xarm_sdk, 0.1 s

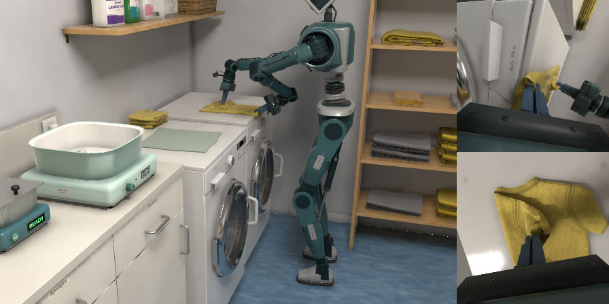R 581 -110 49, 22 -1 -97, -1 -100 0, 2. L 379 -57 22, 87 0 -49, 49 -2 87, 3. Base. Camera -182 2545 703, 25 -91 -32, -96 -27 0
right.set_servo_cartesian([581.2, -110.1, 49.0, 179.7, -13.0, -0.7])
right.set_gripper_position(19)
left.set_servo_cartesian([378.7, -56.9, 21.6, 119.6, -0.9, 89.2])
left.set_gripper_position(20)
base.move(0.0, 0.0, 0.0)

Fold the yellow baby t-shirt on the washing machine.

right.set_servo_cartesian([583.3, -93.0, 61.4, 179.5, -13.3, -0.7])
right.set_gripper_position(3)
left.set_servo_cartesian([378.5, -56.8, 21.6, 119.6, -0.9, 89.1])
left.set_gripper_position(0)
